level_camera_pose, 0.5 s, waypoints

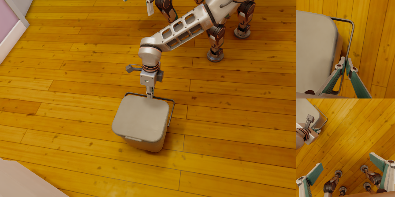R -104 487 752, 0 100 0, -66 0 75, 144. L -92 784 510, -12 98 -13, 28 16 95, 5. Camera 945, -11 84 54, 99 13 0
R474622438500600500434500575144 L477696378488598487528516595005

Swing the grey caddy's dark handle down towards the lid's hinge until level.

L477698378487598486528517594002
